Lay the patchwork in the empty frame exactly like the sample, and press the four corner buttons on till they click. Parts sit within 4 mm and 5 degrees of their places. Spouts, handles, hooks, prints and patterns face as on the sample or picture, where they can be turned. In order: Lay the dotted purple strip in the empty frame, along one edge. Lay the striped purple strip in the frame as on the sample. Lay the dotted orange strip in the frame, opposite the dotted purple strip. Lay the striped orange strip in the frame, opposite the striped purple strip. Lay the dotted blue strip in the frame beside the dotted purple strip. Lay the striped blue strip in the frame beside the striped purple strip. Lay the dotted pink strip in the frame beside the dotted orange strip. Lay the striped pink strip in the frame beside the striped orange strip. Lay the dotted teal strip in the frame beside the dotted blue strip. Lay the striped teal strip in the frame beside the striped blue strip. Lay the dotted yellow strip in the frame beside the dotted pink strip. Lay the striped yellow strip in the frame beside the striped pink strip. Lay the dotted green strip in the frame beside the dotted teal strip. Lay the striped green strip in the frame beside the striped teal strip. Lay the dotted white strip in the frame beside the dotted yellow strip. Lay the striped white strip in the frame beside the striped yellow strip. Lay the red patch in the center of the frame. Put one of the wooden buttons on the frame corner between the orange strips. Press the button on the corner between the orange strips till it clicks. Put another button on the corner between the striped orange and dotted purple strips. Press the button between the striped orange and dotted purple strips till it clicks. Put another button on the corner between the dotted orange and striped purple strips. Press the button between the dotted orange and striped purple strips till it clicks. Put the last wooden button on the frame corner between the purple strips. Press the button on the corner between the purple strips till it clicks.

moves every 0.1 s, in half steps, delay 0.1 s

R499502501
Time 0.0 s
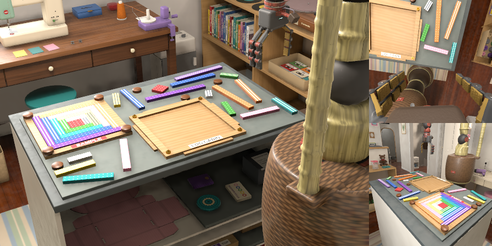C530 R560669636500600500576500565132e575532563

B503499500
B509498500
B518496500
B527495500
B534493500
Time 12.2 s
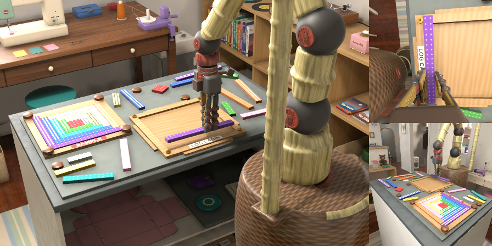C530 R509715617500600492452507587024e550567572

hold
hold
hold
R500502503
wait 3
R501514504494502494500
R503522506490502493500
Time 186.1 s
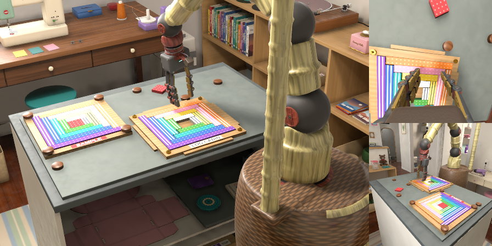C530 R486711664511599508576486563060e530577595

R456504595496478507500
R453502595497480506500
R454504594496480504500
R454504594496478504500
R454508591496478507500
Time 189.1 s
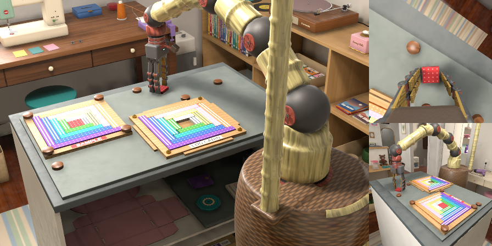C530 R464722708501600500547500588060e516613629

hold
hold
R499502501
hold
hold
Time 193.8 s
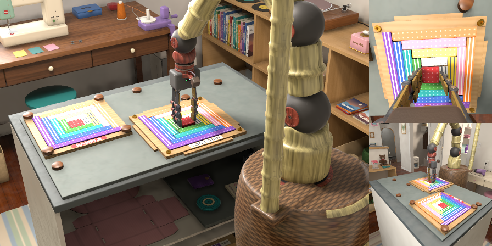C530 R490720637499600499588501548049e535573587

hold
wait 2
R499504501500500500510
R499504501500500500508
hold
hold
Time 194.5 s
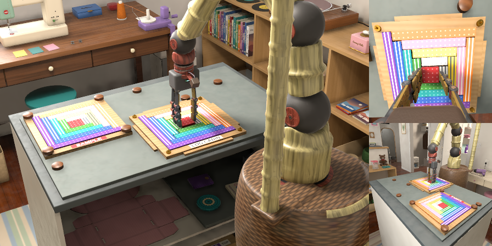C530 R490720637500600500588500548049e535573587

hold
R500502503
R501490504
R500470508
R498460521500502500500
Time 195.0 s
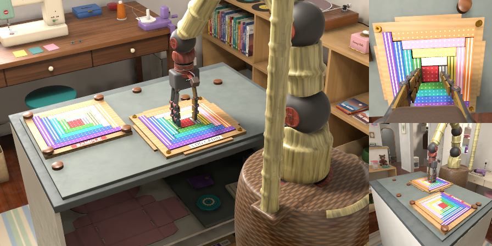C530 R490718637500600500588500548057e536573586

R498466541500506500500
R499480562499510499500
R498492579500512500500
R498500593500512500500
R498504599500512500500
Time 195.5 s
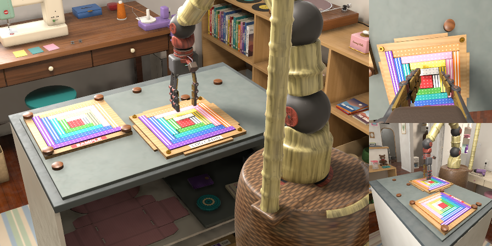C530 R490711651500600500591500541057e537572590

R497504603500514500500
R497504603500514500500
R498508599500512500500
R498510593503512500500
R498518579503512500500
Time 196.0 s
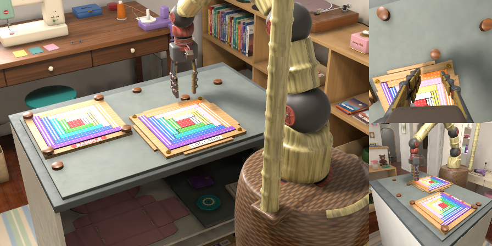C530 R489712677500600498595501530057e534581605

R497526564501510499500
R498532544501508499500
R498532524
R498522510
R499512501
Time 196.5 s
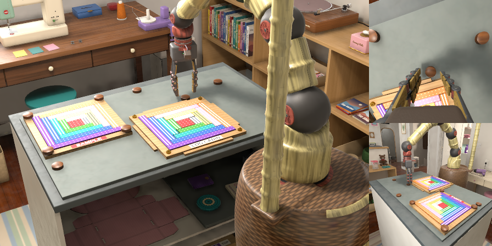C530 R489718689500600499597500524057e531590616

R499504501
hold
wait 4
R499512501500500500489
R499520501
R499522501
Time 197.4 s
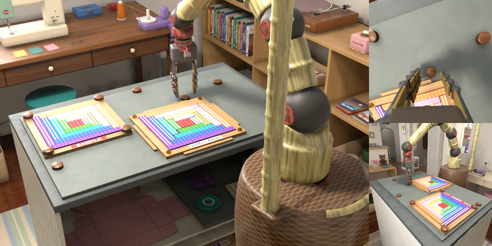C530 R489719689500600500597500524057e531591616

R499518501
R499516501
R500518500
hold
hold
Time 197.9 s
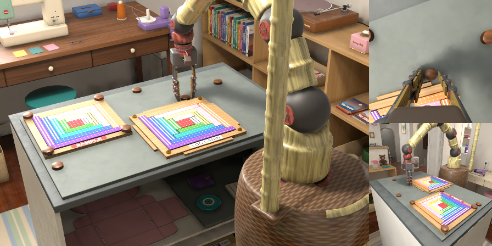C530 R489723689500600500597500524046e530592617

hold
hold
R500504503500502500478
hold
R499504501
hold
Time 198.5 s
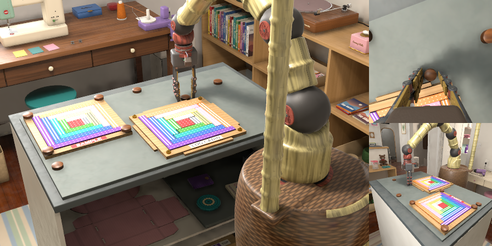C530 R489723689500600500597500523046e530592618

hold
hold
hold
hold
hold
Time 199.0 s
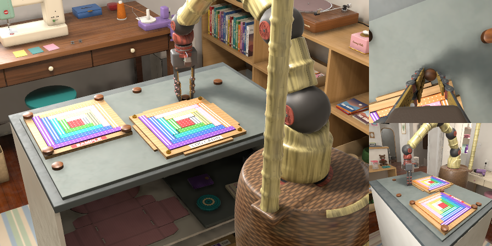C530 R489723689500600500597500523034e530592617

hold
R499500501
R501482501
R507462499
R519454493
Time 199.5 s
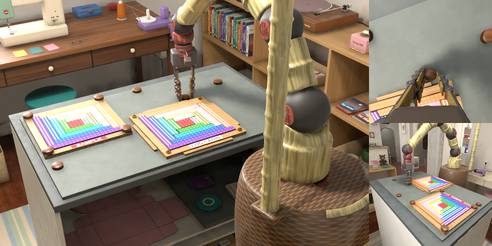C530 R489722689500600500597500523034e530592617

R529458486
R543466481
R549476478
R546498481
R533518485
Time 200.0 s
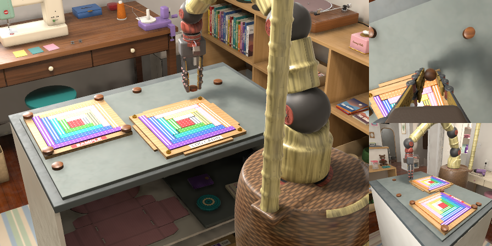C530 R499711685500600500597500523034e539582609

R520528492
R509526497
R501518501
hold
R499502501500498500500
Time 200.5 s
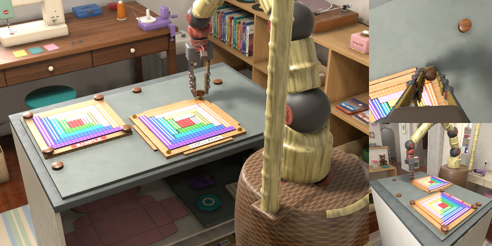C530 R503716683500600500597500523034e539583610

hold
hold
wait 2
R499510501
R499514501
R500516500
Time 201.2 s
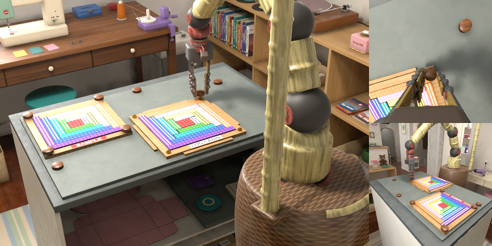C530 R503716683500600500597500524034e539583611

R499514501
R499514501
R499514501
hold
hold
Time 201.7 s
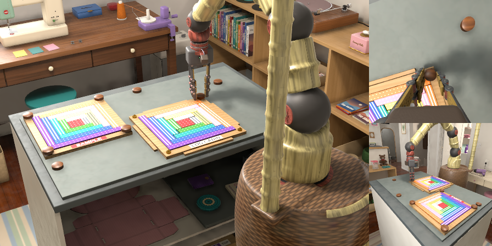C530 R503719683500600500597500524034e538584611

R499506501
hold
R499506501499500501510
R499506501499500501509
hold
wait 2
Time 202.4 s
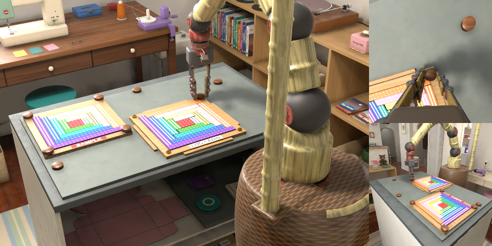C530 R503719683499600499597501524034e539584612

hold
hold
hold
R499502501
R499494501
R499486501
